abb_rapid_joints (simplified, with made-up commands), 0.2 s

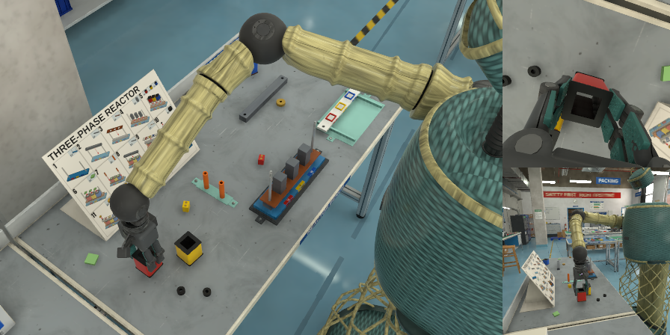R joints 101 -4 61 81 -73 -63 -3, 702 265 85, 0 0 -100, 99 -15 0, 54. Torso joints 703. Base. Camera 153 737 1253, 29 -57 -77, -89 -46 0
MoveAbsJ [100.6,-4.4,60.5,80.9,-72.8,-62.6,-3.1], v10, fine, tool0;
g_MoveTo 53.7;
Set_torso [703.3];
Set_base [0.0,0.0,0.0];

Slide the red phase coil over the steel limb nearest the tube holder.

MoveAbsJ [104.3,-1.2,62.5,85.7,-71.7,-64.5,-2.1], v300, fine, tool0;
g_MoveTo 39.1;
Set_torso [704.4];
